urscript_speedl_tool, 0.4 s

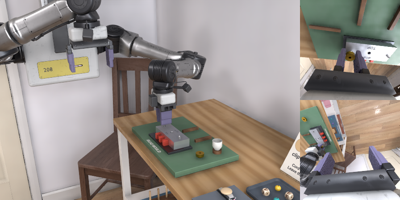R -172 203 894, 0 100 0, -93 0 -36, 94. L 28 446 1060, 1 100 0, 34 0 -94, 24. Camera 527, -2 33 94, 100 5 0

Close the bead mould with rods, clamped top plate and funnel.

speedl(in_tool([0.000, 0.000, 0.000, 0.00, 0.00, 0.00]), a=5) # right
rq_move(0) # right
speedl(in_tool([-0.001, 0.000, 0.008, 0.00, 0.00, 0.00]), a=5) # left
rq_move(218) # left
